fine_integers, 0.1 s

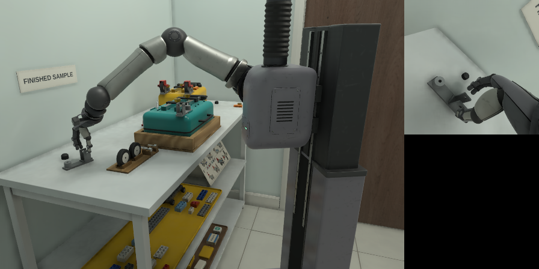R 629 -181 811, 0 0 -100, 76 -65 0, 44, tips 13 11 105, 19 67 106, 5 68 105, -9 34 55. Base. Camera 305 774 1153, -7 -95 -31, -100 8 -1
62869,-18076,81105,28488,13195,35,4372,1276,1117,10462,1949,6737,10574,524,6760,10543,-859,3408,5536,0,0,0

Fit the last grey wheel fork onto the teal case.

62857,-18165,78695,28487,13179,84,3384,1270,1633,10460,1950,6316,10572,525,6344,10542,-862,3426,5480,1,-15,-1
